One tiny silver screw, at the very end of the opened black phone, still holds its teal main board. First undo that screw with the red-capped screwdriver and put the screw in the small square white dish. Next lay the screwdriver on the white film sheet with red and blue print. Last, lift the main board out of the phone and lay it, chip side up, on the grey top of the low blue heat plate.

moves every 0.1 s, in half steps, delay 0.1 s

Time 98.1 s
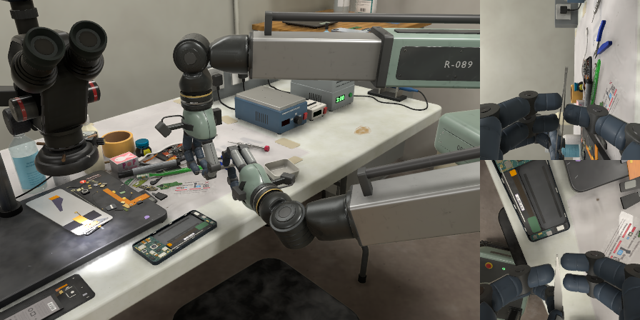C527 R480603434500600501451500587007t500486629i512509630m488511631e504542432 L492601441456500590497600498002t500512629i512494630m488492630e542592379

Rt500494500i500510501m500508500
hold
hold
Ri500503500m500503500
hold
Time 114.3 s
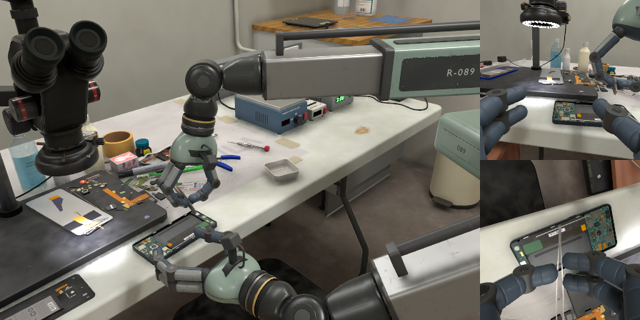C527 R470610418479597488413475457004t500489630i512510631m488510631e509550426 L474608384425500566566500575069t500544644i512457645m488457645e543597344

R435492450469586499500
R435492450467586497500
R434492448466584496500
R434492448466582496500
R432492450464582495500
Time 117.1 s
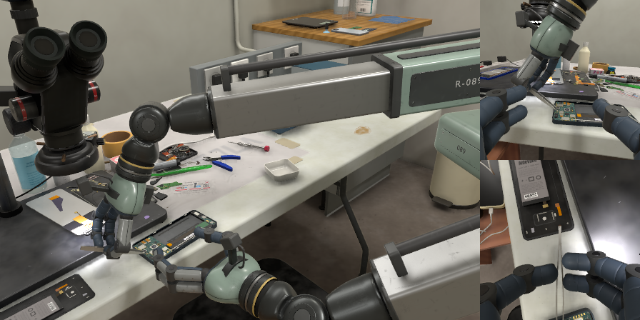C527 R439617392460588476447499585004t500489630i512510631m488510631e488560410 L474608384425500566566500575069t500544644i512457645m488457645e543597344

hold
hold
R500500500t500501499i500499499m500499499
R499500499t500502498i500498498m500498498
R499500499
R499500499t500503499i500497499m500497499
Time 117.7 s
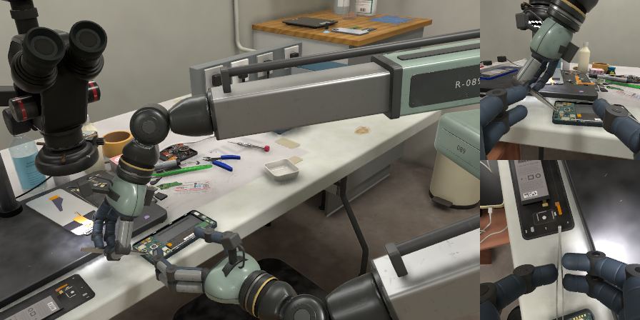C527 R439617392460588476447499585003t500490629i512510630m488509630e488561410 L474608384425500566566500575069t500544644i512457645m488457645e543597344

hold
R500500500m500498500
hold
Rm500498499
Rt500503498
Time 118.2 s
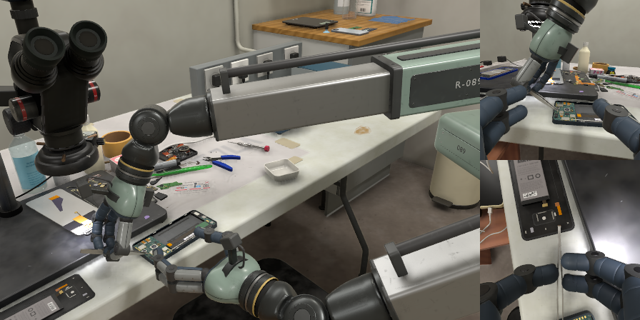C527 R439618392460588476447499585002t500490629i512509630m488509630e488561410 L474608384425500566566500575069t500544644i512457645m488457645e543597344

hold
hold
hold
hold
hold
hold
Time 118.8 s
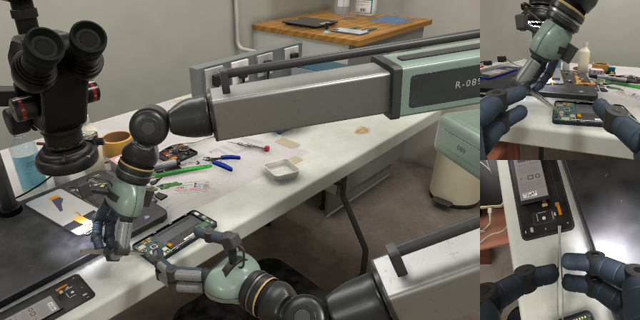C527 R439618392460589476447499585002t500490629i512509630m488509630e488561410 L474608384425500566566500575069t500544644i512457645m488457645e543597344

R503494500
R503490500
R503488500
R500488500
R500488500
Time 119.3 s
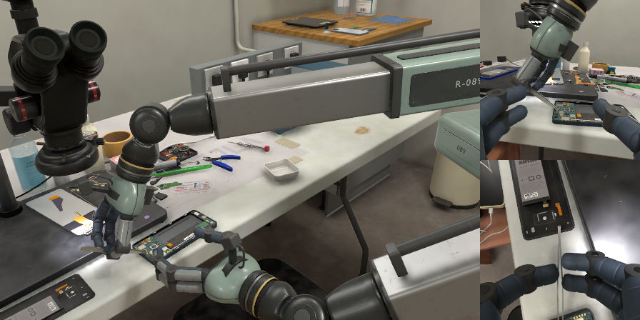C527 R439617392460588476447499585002t500490629i512509630m488509630e488560410 L474608384425500566566500575069t500544644i512457645m488457645e543597344

R500490500
R500492500
hold
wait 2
R500494500
R497488503
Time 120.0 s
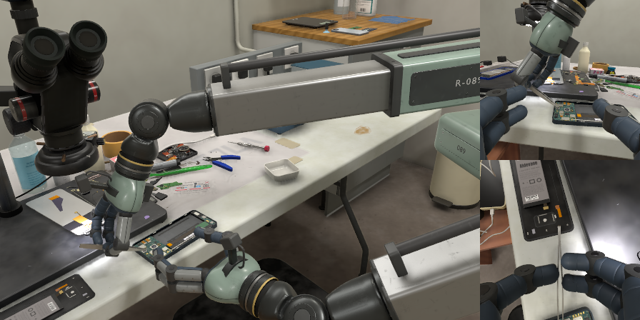C527 R439615392460588476447499585002t500490629i512509630m488509630e488559410 L474608384425500566566500575069t500544644i512457645m488457645e543597344

R495478506
R491470510
R492466515
R500464521500498500500
R527472535497494500500
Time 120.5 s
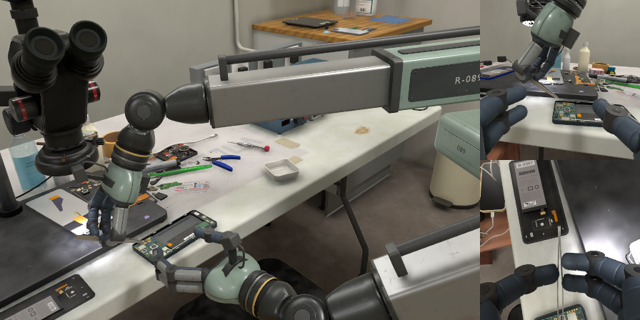C527 R437610394460588476447499585002t500490629i512509630m488509630e487554412 L474608384425500566566500575069t500544644i512457645m488457645e543597344

R554484551497490500500
R573494563496486502500
R578496565497484503500
R581498565497484503500
R581498565496484502500
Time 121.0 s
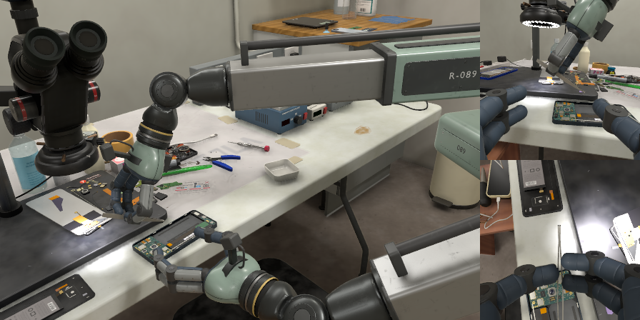C527 R448608405461588471441501581001t500490629i512509630m488509630e497553423 L474608384425500566566500575069t500544644i512457645m488457645e543597344

R580498564496484502500
R580496567496484502500
R580496567497484503500
R580498567497484503500
R580498564497486503500
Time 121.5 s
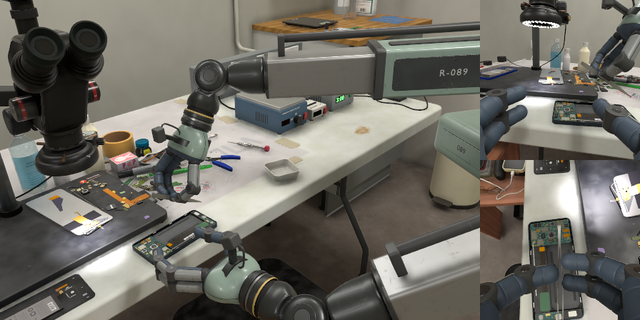C527 R468607421464586463431501572001t500490629i512509630m488509630e517554442 L474608384425500566566500575069t500544644i512457645m488457645e543597344

R580498564496486502500
R580498564496484502500
R580498567496484502500
R580498567497484503500
R580496564496486504500
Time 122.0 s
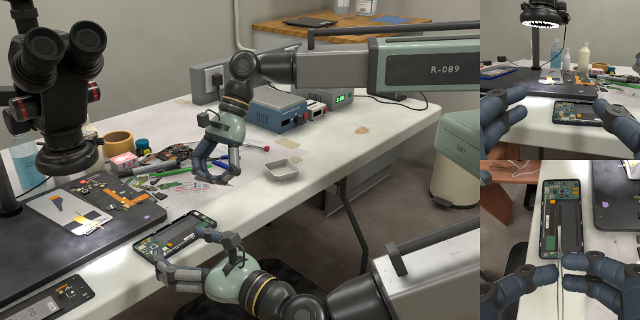C527 R484607434466584457423502564001t500490629i512509630m488509630e529554454 L474608384425500566566500575069t500544644i512457645m488457645e543597344

R580498564496486504500
R580498564496484504500
R580498567496484504500
R578498565497486503500
R571498559497488503500t500502499i500497498
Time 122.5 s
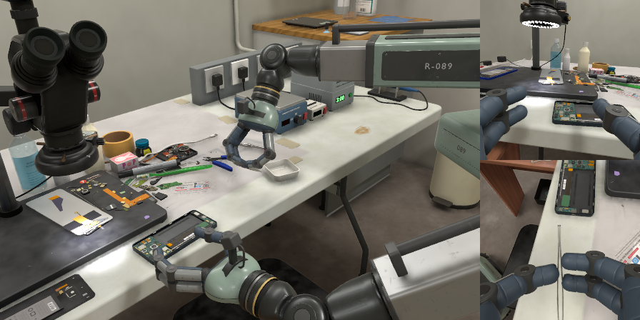C527 R502607448468581451416501555001t500490629i512509630m488509630e544555468 L474608384425500566566500575069t500544644i512457645m488457645e543597344

R562498551497488503500
R547498537497490503500
R531498525
R515498511
hold
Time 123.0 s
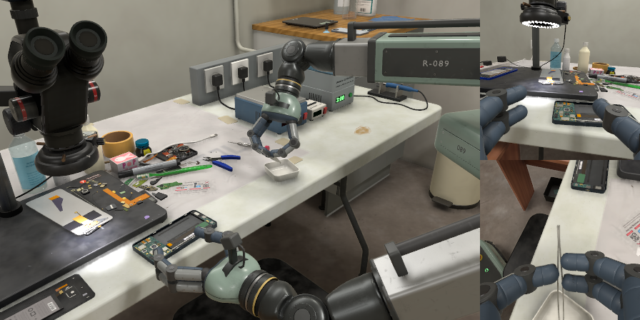C527 R515607459470579446412499548001t500490629i512509630m488509630e554556478 L474608384425500566566500575069t500544644i512457645m488457645e543597344

hold
R500498500
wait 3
R501506501
R503514503
R504522504
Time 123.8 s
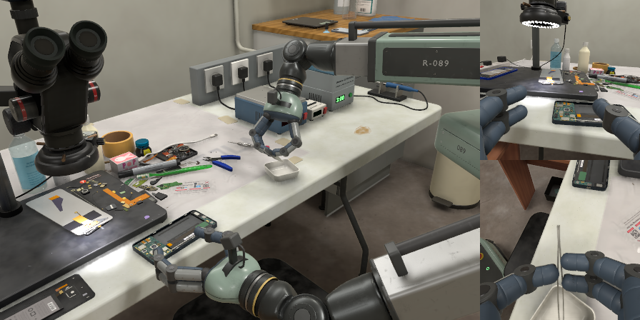C527 R515607460470579446412500548001t500490629i512509630m488509630e554556479 L474608384425500566566500575069t500544644i512457645m488457645e543597344

R503526503
R501526501
R500522500
R500516500
R500508500
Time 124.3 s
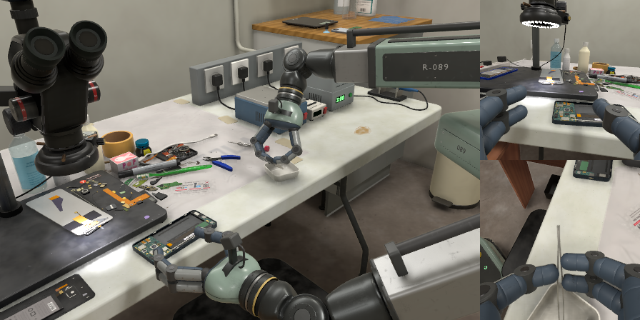C527 R516613460470579446412500548001t500490629i512509630m488509630e555561479 L474608384425500566566500575069t500544644i512457645m488457645e543597344

hold
R500500500
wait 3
Ri500498499
Rt500501500i500499500
hold
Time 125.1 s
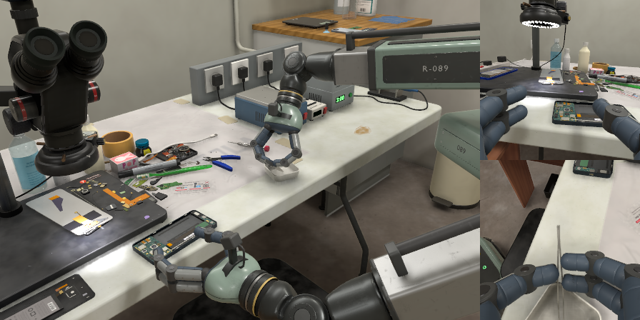C527 R516614461470579446412500548001t500490629i512509630m488509630e555562479 L474608384425500566566500575069t500544644i512457645m488457645e543597344

Rm500499500
hold
hold
Rt500501499i500499499
hold
